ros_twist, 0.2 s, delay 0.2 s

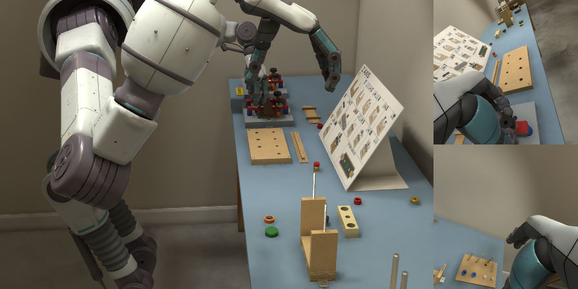R 471 -600 1352, 1 1 -100, 96 -26 1, 119, tips 21 -14 152, 30 130 154, 6 130 155. L 493 511 891, -1 0 -100, -39 92 1, 22, tips 23 -36 153, 34 -79 154, 8 -78 154. Base. Camera 331 -1613 1696, 0 91 -42, 100 -2 -3

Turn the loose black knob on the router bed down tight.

right_twist: {linear: {x: 0.000, y: 0.000, z: 0.000}, angular: {x: 0.00, y: 0.00, z: 0.00}}
right_gripper: {position: 0.119}
right_thumb: {thumb_x: 0.000, thumb_y: 0.000, thumb_z: 0.000}
right_index: {index_x: 0.000, index_y: 0.000, index_z: 0.000}
right_middle: {middle_x: 0.000, middle_y: 0.000, middle_z: 0.000}
left_twist: {linear: {x: 0.000, y: 0.000, z: 0.003}, angular: {x: -0.01, y: 0.00, z: -0.75}}
left_gripper: {position: 0.007}
left_thumb: {thumb_x: 0.000, thumb_y: 0.000, thumb_z: 0.000}
left_index: {index_x: 0.000, index_y: 0.000, index_z: 0.000}
left_middle: {middle_x: 0.000, middle_y: 0.000, middle_z: 0.000}
cmd_vel: {linear: {x: 0.000, y: 0.000}, angular: {z: 0.00}}
